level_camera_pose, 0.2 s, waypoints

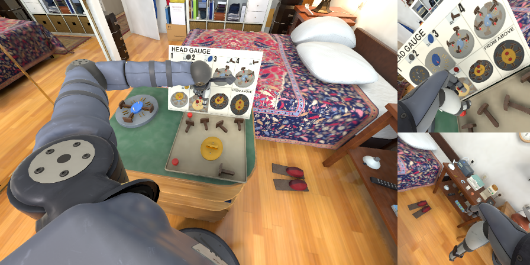R 476 259 163, 0 100 0, 97 0 23, 96, tips 15 -12 123, 21 106 124, 4 106 125, -13 107 122, -28 104 102. L 28 446 548, 0 100 0, -10 0 -100, 10, tips 15 -29 125, 16 -65 125, 6 -43 74, -10 -40 66, -21 -39 60. Base. Camera 553, 0 77 64, 100 0 0
R619565291500600500597500523096t500500500i500500500m500500500r500500500l500500500 L507611387500600500490500400010t500500500i500500500m500500500r500500500l500500500 B500500500

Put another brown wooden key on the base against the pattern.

L522611385500600500492500400010
